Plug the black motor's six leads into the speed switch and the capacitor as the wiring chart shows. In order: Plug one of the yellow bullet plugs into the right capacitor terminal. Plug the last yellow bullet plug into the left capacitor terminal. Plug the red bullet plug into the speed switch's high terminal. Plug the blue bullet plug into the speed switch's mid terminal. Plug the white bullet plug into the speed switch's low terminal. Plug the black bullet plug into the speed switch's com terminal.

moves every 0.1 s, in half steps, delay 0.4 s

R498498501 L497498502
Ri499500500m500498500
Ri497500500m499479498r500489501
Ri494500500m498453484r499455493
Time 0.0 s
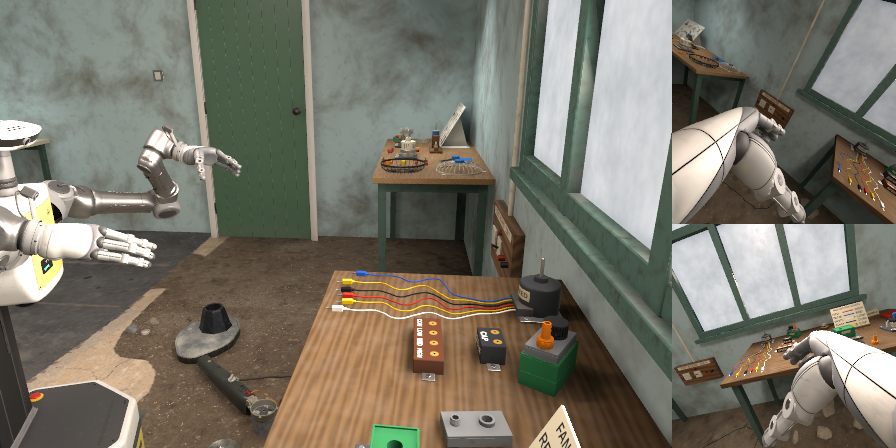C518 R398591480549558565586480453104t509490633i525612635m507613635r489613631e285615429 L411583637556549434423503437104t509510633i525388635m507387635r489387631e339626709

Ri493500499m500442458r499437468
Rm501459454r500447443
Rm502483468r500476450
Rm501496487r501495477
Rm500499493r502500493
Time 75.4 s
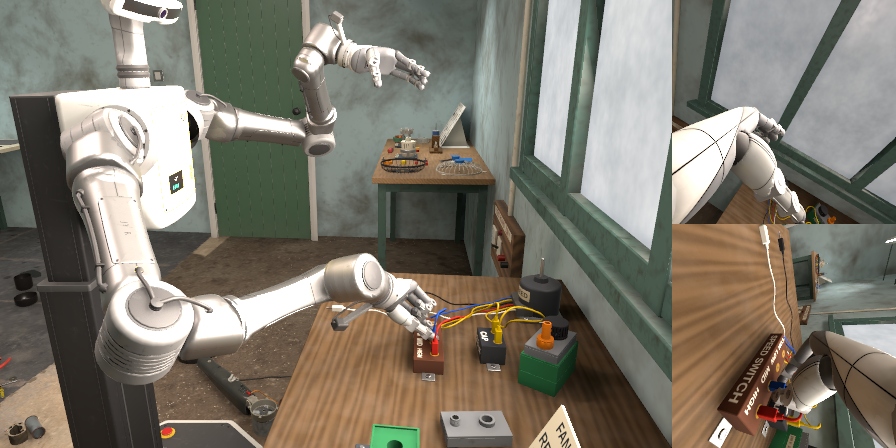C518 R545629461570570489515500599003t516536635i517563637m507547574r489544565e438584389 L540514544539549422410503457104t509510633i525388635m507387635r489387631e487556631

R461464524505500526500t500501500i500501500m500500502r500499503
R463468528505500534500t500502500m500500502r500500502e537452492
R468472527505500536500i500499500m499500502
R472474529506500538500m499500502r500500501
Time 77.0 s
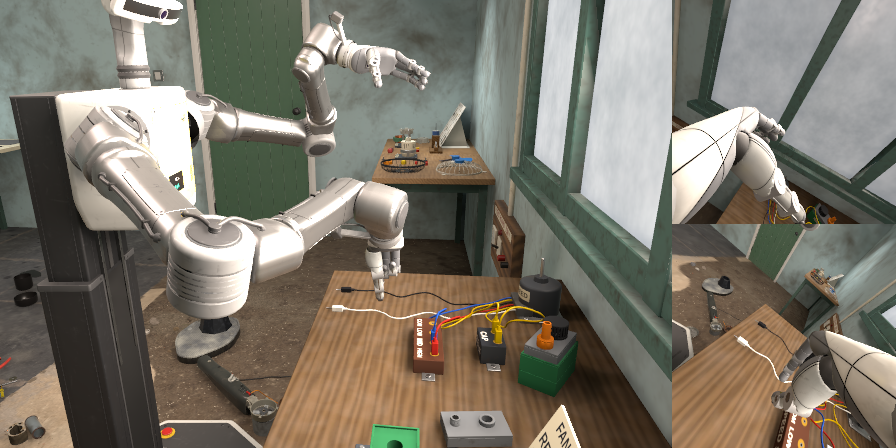C518 R522615484496600501515500599008t516533634i517568636m507547580r489543571e464563396 L540514544539549422410503457104t509510633i525388635m507387635r489387631e487556631

R487512542504500535500
R488516541505500536500
R489518538506500535500
R489524536505500534500
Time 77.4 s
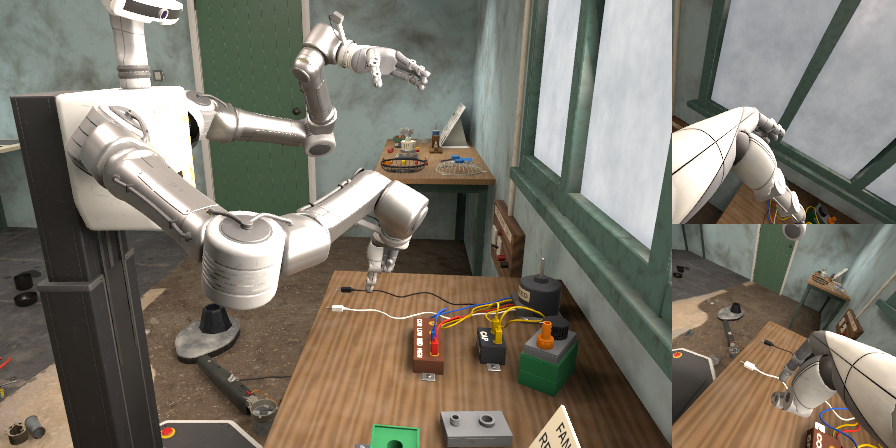C518 R517616493469595505515500599008t516533634i517568636m507547580r489543571e471566405 L540514544539549422410503457104t509510633i525388635m507387635r489387631e487556631

R491532534504500532500
R492538529503500528500
R494540522502500519500
R497534512502500509500
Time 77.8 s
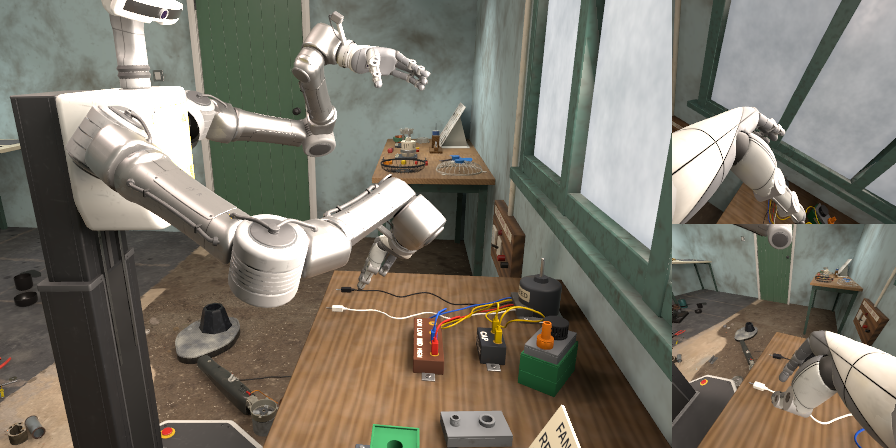C518 R514619502445583509514499599008t516533634i517568636m507547580r489543571e477572416 L540514545539549422410503457104t509510633i525388635m507387635r489387631e487556631

R496524505
R497512500
hold
hold
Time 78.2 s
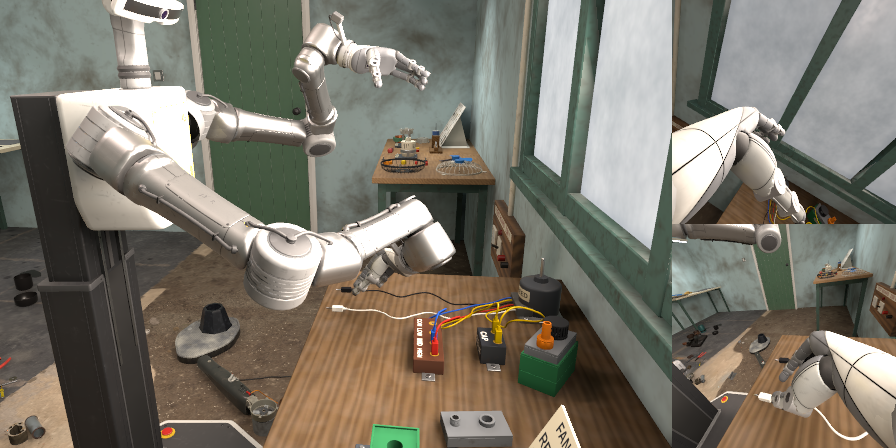C518 R513627508430571510514500599008t516533634i517568636m507547580r489543571e479578425 L540514545539549422410503457104t509510633i525388635m507387635r489387631e487556631

hold
hold
hold
R498498497
hold
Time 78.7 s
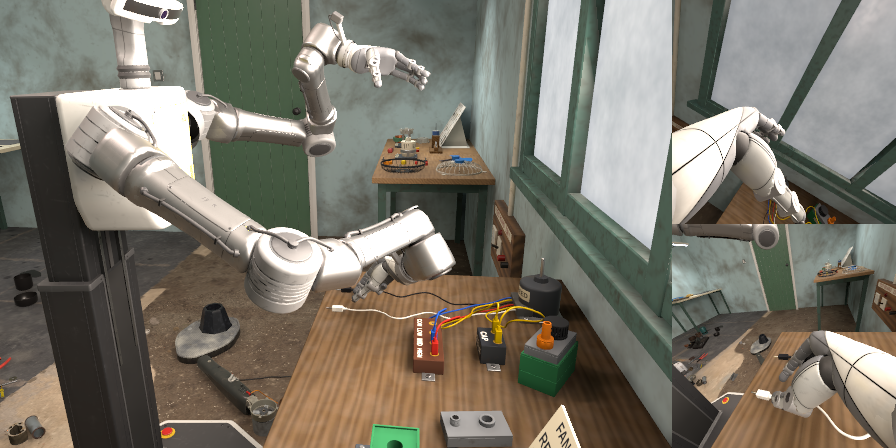C518 R513630509430571510514500599008t516533634i517568636m507547580r489543571e479579425 L540514545539549422410503457104t509510633i525388635m507387635r489387631e487556631

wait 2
R487500502e500498500
R474504505e494502492
R461514504500502500500e484512485
R455526506501504502500e478520484
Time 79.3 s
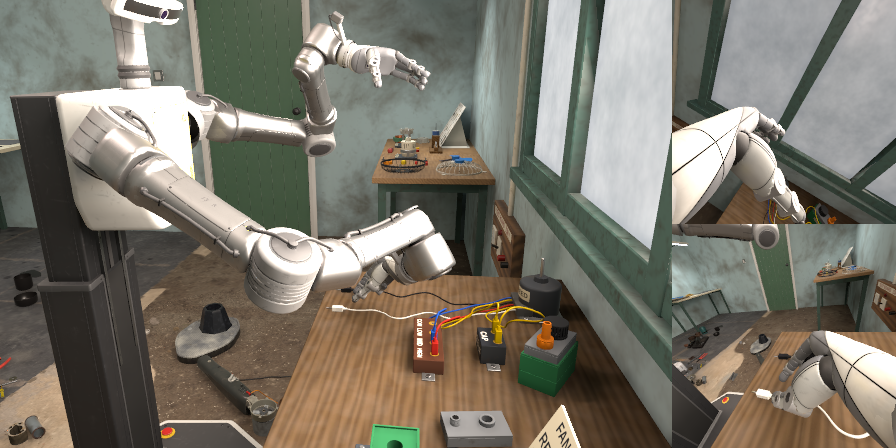C518 R513630508430571510514500599008t516533634i517568636m507547580r489543571e479579425 L540514545539549422410503457104t509510633i525388635m507387635r489387631e487556631

R466528505501504502500
R481524502
R491516502
R496512501
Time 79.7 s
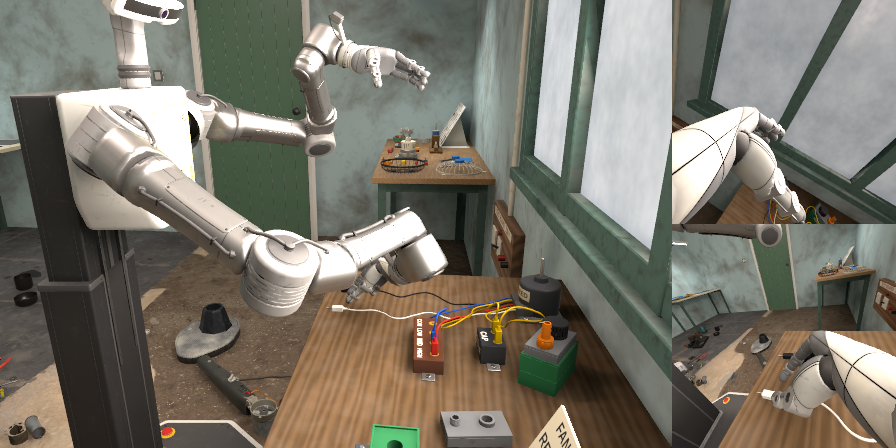C518 R506632509430571511515500599008t516533634i517568636m507547580r489543571e475581421 L540514545539549422410503457104t509510633i525388635m507387635r489387631e487556631

R497508500
R497504500
hold
hold
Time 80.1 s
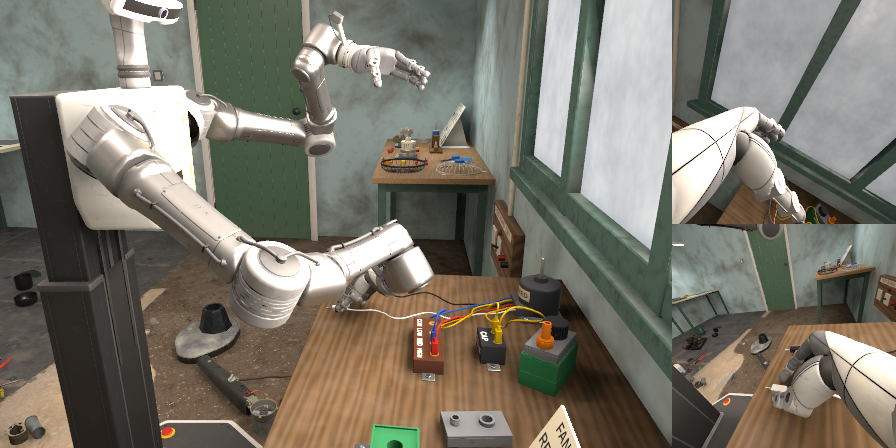C518 R503637510430570512516500599008t516533634i517568636m507547580r489543571e474583421 L540514545539549422410503457104t509510633i525388635m507387635r489387631e487556631

hold
R496500501t500503500i500496500
Rt500504500i500494500
R494500499t501505500
Rt501505500i501494500
Rt500500499i500498500
